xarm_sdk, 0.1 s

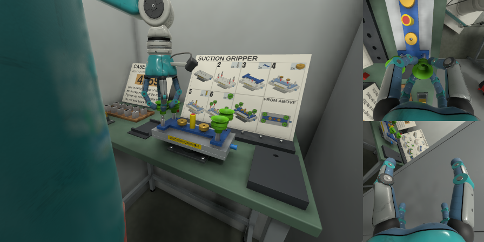R 419 -252 300, 39 91 -17, 91 -36 20, 126, tips 0 -73 123, 72 0 123, 0 72 123, -72 0 123. L 278 441 134, -1 0 -100, -29 -96 1, 31, tips 0 21 123, 23 0 122, 0 -23 123, -21 0 123. Base. Head 59 23. Camera 124 79 254, 47 79 -40, 86 -52 0
right.set_servo_cartesian([419.5, -252.5, 300.0, 129.1, -74.8, 118.5])
right.set_gripper_position(850)
right.move_thumb(0.0, -72.6, 123.2)
right.move_index(72.4, 0.0, 123.3)
right.move_middle(0.0, 72.4, 123.3)
right.move_ring(-72.4, 0.0, 123.3)
left.set_servo_cartesian([278.5, 440.6, 134.5, 179.6, 0.4, -16.7])
left.set_gripper_position(211)
left.move_thumb(0.0, 21.4, 122.8)
left.move_index(23.1, 0.0, 122.5)
left.move_middle(0.0, -23.3, 122.8)
left.move_ring(-21.5, 0.0, 123.0)
base.move(0.0, 0.0, 0.0)
head.move(59.0, 23.4)

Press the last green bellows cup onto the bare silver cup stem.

right.set_servo_cartesian([419.4, -252.5, 300.1, 129.0, -74.8, 118.6])
left.set_servo_cartesian([277.1, 439.5, 131.8, 179.6, 0.4, -16.7])
left.set_gripper_position(110)
left.move_thumb(0.0, 10.0, 118.5)
left.move_index(5.1, -3.0, 114.5)
left.move_middle(3.0, -4.3, 113.8)
left.move_ring(-5.4, -2.5, 115.9)
